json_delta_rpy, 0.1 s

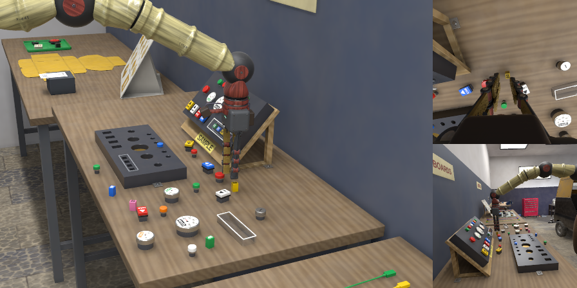R 712 -420 923, -1 1 -100, -48 -87 -1, 25. Camera -248 -1361 1545, 64 67 -38, 73 -68 2

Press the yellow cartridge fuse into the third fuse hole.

{"arm": {"position": {"x": 0.0, "y": -3.1, "z": -0.5}, "rotation": {"roll": 0.2, "pitch": 0.0, "yaw": -0.2}}}
